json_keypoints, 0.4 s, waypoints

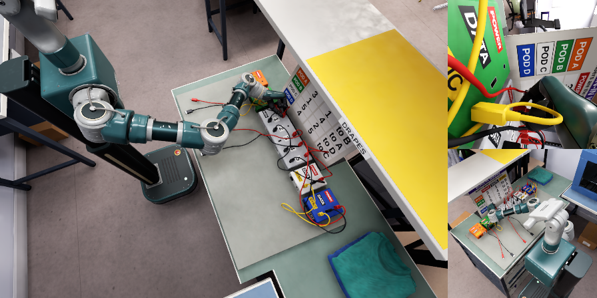R 711 -190 886, 15 -75 -65, 99 9 13, 0, tips 10 40 123, 16 60 127, 7 45 63, -10 43 56, -22 42 51. Base. Camera 324 -592 1723, 9 37 -92, 93 -35 -5
{"arm": {"points": [693.0, -100.6, 963.9, 701.4, -191.1, 885.0, 721.1, -189.4, 887.6], "thumb": [9.8, 40.1, 122.7], "index": [15.7, 60.5, 126.8], "middle": [6.8, 44.9, 63.0], "ring": [-10.0, 43.0, 56.3], "little": [-22.2, 42.1, 51.1]}, "base": [0.0, 0.0, 0.000]}

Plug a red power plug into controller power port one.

{"arm": {"points": [696.3, -101.4, 966.6, 702.6, -192.1, 887.7, 722.4, -190.4, 889.9], "thumb": [15.1, 33.3, 123.6], "index": [15.8, 59.6, 124.8], "middle": [6.3, 43.0, 72.2], "ring": [-10.0, 40.1, 61.7], "little": [-21.2, 39.4, 57.9]}, "base": [-0.2, -0.1, -0.001]}
